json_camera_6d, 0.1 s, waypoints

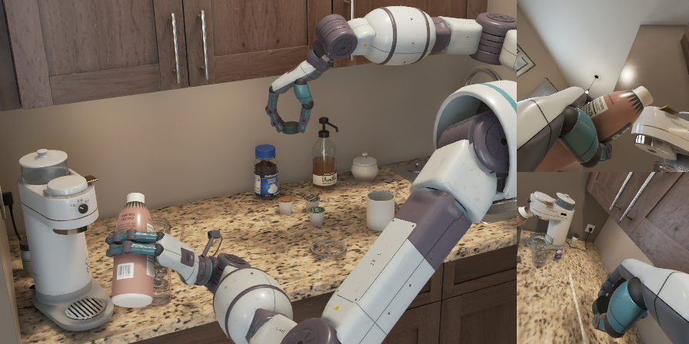R 80 -120 1725, 5 93 37, -92 -10 38, 34, tips 23 29 153, 31 82 154, 6 83 154. L -294 164 1427, -100 1 7, 7 43 90, 40, tips 21 -30 151, 29 -95 152, 6 -86 152. Camera 867, -4 -93 -36
{"right": {"position": [0.080, -0.120, 1.725], "rotation": [-0.389, 0.357, -0.849, -0.920, -0.104, 0.377], "gripper": 0.034, "thumb": [0.023, 0.029, 0.153], "index": [0.031, 0.082, 0.154], "middle": [0.006, 0.083, 0.154]}, "left": {"position": [-0.294, 0.164, 1.427], "rotation": [0.024, -0.901, 0.433, 0.067, 0.434, 0.899], "gripper": 0.040, "thumb": [0.021, -0.030, 0.151], "index": [0.029, -0.095, 0.152], "middle": [0.006, -0.086, 0.152]}}

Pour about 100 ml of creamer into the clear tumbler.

{"right": {"position": [0.081, -0.121, 1.724], "rotation": [-0.382, 0.351, -0.855, -0.924, -0.109, 0.368], "gripper": 0.019, "thumb": [0.028, 0.072, 0.137], "index": [0.030, 0.054, 0.144], "middle": [0.007, 0.069, 0.149]}, "left": {"position": [-0.293, 0.162, 1.427], "rotation": [0.024, -0.898, 0.438, 0.079, 0.439, 0.895], "gripper": 0.025, "thumb": [0.026, -0.063, 0.142], "index": [0.029, -0.071, 0.149], "middle": [0.007, -0.082, 0.150]}}
